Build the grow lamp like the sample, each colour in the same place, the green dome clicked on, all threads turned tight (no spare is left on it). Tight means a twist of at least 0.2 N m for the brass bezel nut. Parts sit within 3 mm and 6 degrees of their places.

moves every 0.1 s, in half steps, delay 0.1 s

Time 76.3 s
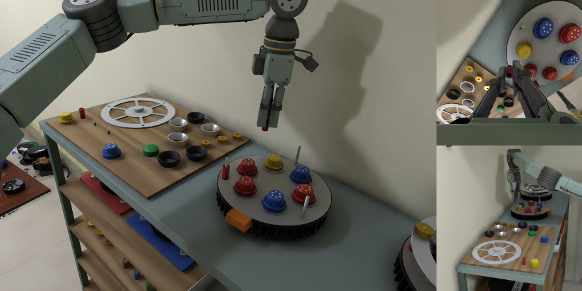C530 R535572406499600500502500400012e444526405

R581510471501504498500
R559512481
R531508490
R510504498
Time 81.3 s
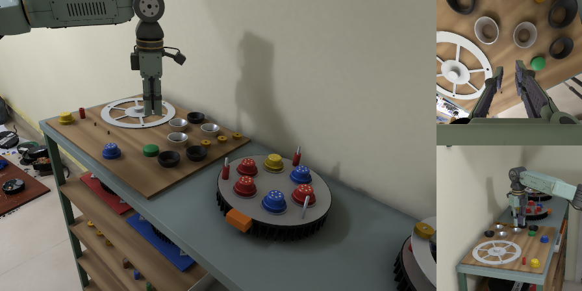C530 R459583438500600500522500402024e376532403

R399512542500494502500
R399512542500494502500
R397512542500492500500
R397512542500492500500
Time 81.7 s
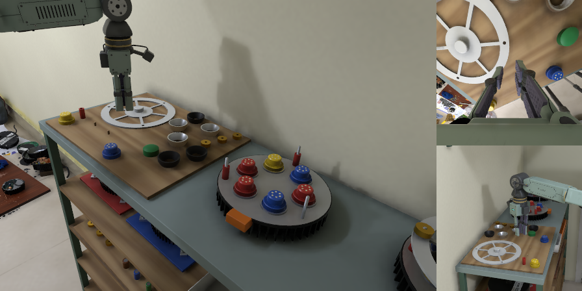C530 R438585447500600500526500403024e363535396

R399514542500494500500
R399516542500494502500
R403518541500492502500
R421520532500492502500
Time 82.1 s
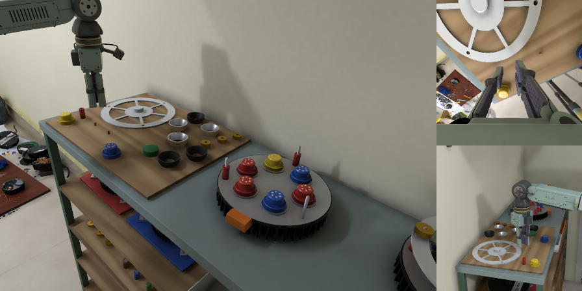C530 R416588456500600500531500405024e354539390

R440518525500494502500
R470510514
R491504504
hold
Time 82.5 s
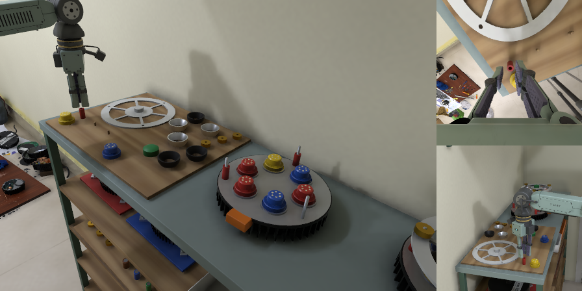C530 R403591461500600500535500406024e351541388

hold
R501518498
R503534497
R501536498
